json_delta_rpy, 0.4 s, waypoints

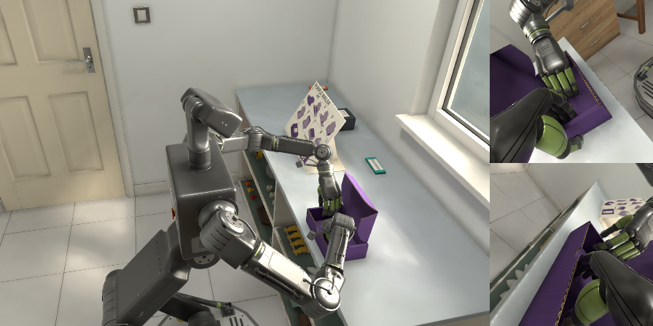R 484 -22 778, 24 1 -97, 4 100 2, 73, tips 13 3 124, 20 91 126, 4 91 125, -13 92 121, -27 94 108. L 508 118 816, -2 1 -100, 4 100 1, 30, tips 15 -24 124, 21 -69 125, 4 -69 125, -12 -70 121, -27 -72 109. Base. Camera -123 -1035 1905, 22 80 -56, 97 -25 1

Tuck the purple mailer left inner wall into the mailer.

{"right": {"position": {"x": -0.8, "y": -2.6, "z": -10.2}, "rotation": {"roll": -1.4, "pitch": 0.4, "yaw": -0.2}, "thumb": {"thumb_x": 1.2, "thumb_y": -0.1, "thumb_z": 0.1}, "index": {"index_x": 1.1, "index_y": 0.5, "index_z": 0.3}, "middle": {"middle_x": 0.0, "middle_y": 0.2, "middle_z": 0.0}, "ring": {"ring_x": 0.0, "ring_y": 0.4, "ring_z": 0.0}, "little": {"little_x": 0.0, "little_y": 0.3, "little_z": -0.2}}, "left": {"position": {"x": 1.2, "y": 17.7, "z": 36.5}, "rotation": {"roll": -0.3, "pitch": -0.1, "yaw": 0.0}, "grip": 0.32, "thumb": {"thumb_x": 0.1, "thumb_y": 0.3, "thumb_z": 0.0}, "index": {"index_x": 0.0, "index_y": -0.8, "index_z": 0.0}, "middle": {"middle_x": 0.0, "middle_y": -0.2, "middle_z": 0.0}, "ring": {"ring_x": 0.0, "ring_y": 0.3, "ring_z": 0.0}, "little": {"little_x": 0.2, "little_y": -0.8, "little_z": 0.0}}}
